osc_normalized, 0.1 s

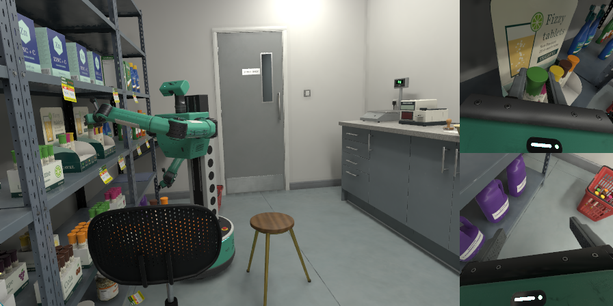R -68 -346 532, -43 -70 -57, -90 32 29, 110. L 611 -163 1099, -13 -95 -27, -99 14 0, 33. Base. Camera 1530 1391 1170, -81 -56 -17, -56 83 -5

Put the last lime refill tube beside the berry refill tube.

[0.000, 0.000, 0.000, 0.000, 0.000, 0.000, -1.00, 0.004, -0.004, -0.004, 0.000, 0.000, 0.000, 0.49, 0.000, 0.000, 0.000]
